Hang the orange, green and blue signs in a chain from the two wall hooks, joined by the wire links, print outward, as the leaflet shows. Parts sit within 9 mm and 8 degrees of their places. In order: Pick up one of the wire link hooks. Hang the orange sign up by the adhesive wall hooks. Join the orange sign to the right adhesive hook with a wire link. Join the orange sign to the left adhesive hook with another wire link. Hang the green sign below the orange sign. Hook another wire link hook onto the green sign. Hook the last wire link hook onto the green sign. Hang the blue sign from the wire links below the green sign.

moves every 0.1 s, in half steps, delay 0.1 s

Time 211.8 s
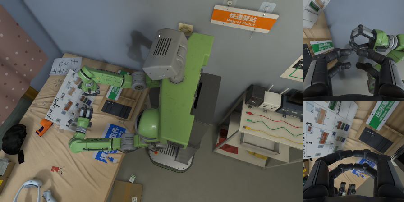C564 R379772397475597503596525516000t518492630i518506630m482507629r482493630e464745401 L381768372513507599525403504010t518514631i518487631m482487631r482514631e451764311

R503494501500504500500
hold
R504500501500500500500
R504502501500498500500 L501496497
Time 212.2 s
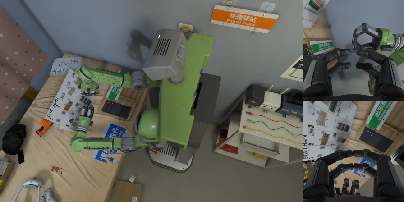C564 R378771397475597504596524514000t518492630i518506630m482507630r482493630e463745401 L381769373512507599525403504010t518514631i518487631m482487631r482514631e451765311

R506518506502490499500t500497500i500503500m500503500r500497500 L495486485
R506538513503478497500t500491501i500511501m500511501r500489501 L487474468
R508560518504466494500t500486501i500516501m500516501r500485501 L477460449
R510576524506458494500r500487501 L470452434
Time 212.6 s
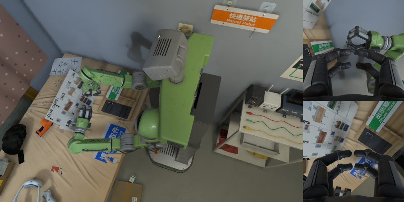C564 R379779399477597502593522529014t518484631i518514630m482515630r482485630e465749402 L378764366512507599525403504010t518514631i518487631m482487631r482514631e448763309

R513590527508450493500 L466444425500502500500
R513594527510446492500r500497500 L465440421
R514596529510446492500 L467442427
R514596529510448492500 L470450436
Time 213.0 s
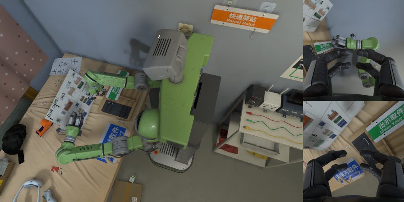C564 R382799405482598501577513563028t518478631i518522631m482523631r482477631e468756405 L370752350513507599525403504010t518514631i518487631m482487631r482514631e438754302

R514596529510448492500 L478462453
R513594527508448493500 L488474470
R513586525508452493500 L496486487
R512574523506458494500
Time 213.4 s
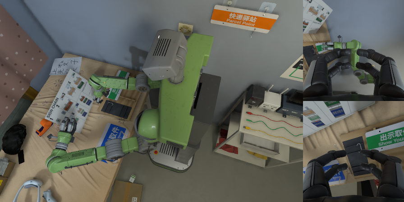C564 R384819410488599502549504587028t518478631i518522631m482523631r482477631e469761407 L366747343513507599525403504010t518514631i518487631m482487631r482514631e434749298

R508552518505470496500
R508534512504480499500
R504514505502490499500
hold
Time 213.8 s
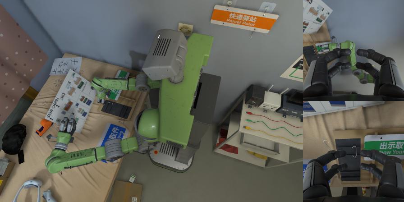C564 R385827413490600503533501594028t518478631i518522631m482523631r482477631e469763407 L366747343513507599525403504010t518514631i518487631m482487631r482514631e433749298

R503498501
hold
R503502501
R497518503
R493536504
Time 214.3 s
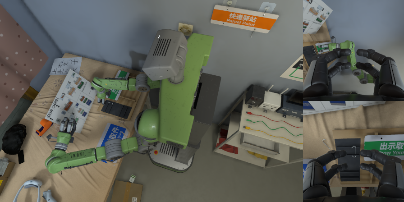C564 R385828413490600503534501594028t518478631i518522631m482523631r482477631e468763408 L366747343513507599525403504010t518514631i518487631m482487631r482514631e433749298

R490554508
R486562509500500500500
R489554506
R493540504498502501500
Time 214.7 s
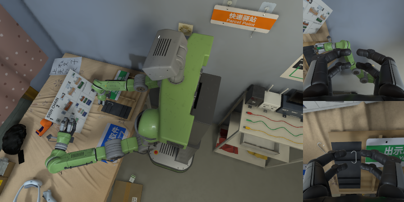C564 R382840414492600503534500594028t518478631i518522631m482523631r482477631e463764408 L366747343513507599525403504010t518514631i518487631m482487631r482514631e433749298

R497528503
R499522503
R501520502
R501520502
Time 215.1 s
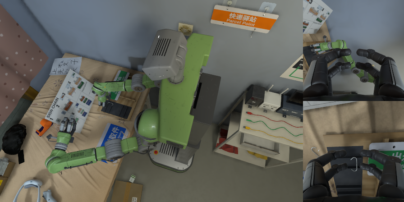C564 R381846415492600502534501594028t518478631i518522631m482523631r482477631e461764409 L366747343513507599525403504010t518514631i518487631m482487631r482514631e434749298

R501520502
R501516502
R503510501
R503502501
